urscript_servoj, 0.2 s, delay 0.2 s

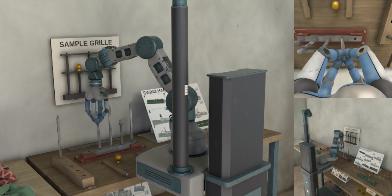R joints 37 -63 25 87 0 68 -14, 573 84 186, 0 0 -100, 77 64 0, 5, tips 0 -10 157, 13 0 157, 0 14 157, -10 0 157. Torso joints 590. Base. Camera -860 964 600, 76 -63 -19, -64 -77 -2
servoj([0.6455, -1.0933, 0.4403, 1.5236, -0.0027, 1.1782, -0.2413])
rq_move(248)
set_thumb([0.000, -0.010, 0.157])
set_index([0.013, 0.000, 0.157])
set_middle([0.000, 0.014, 0.157])
set_ring([-0.010, 0.000, 0.157])
set_torso([0.590])
set_base([0.000, 0.000, 0.0000])

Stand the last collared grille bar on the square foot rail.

servoj([0.6529, -1.1003, 0.4514, 1.5437, -0.0025, 1.1460, -0.2418])
rq_move(255)
set_thumb([0.000, 0.011, 0.143])
set_index([-0.022, 0.002, 0.130])
set_middle([0.001, -0.023, 0.128])
set_ring([0.024, 0.002, 0.130])
set_base([0.000, 0.000, -0.0002])
